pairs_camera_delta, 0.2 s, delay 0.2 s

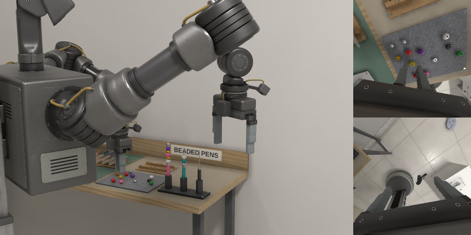R 143 66 1390, 1 98 21, 59 17 -79, 110. L -200 181 1967, 1 98 21, 52 18 -83, 23. Camera 640, -1 -98 -21

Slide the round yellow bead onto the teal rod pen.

R: position x=+0 y=+0 z=+0 | L: position x=+0 y=+17 z=+3
